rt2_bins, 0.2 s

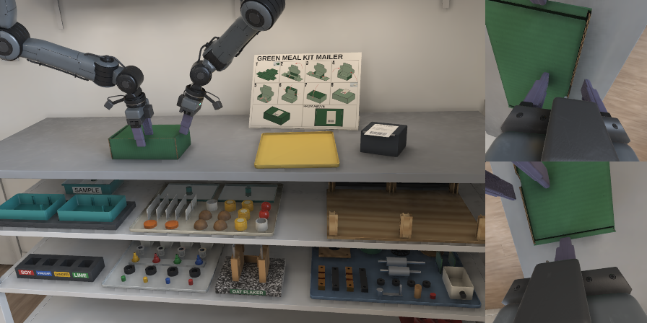R 295 -123 85, 1 38 -92, 100 -2 0, 0. L 242 -1 79, 21 0 -98, -98 1 -21, 66. Base. Camera -1118 -590 534, 91 18 -36, 16 -98 -6

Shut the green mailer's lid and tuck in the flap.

0 128 128 128 128 128 128 255 128 128 128 128 128 128 76 128 128 128
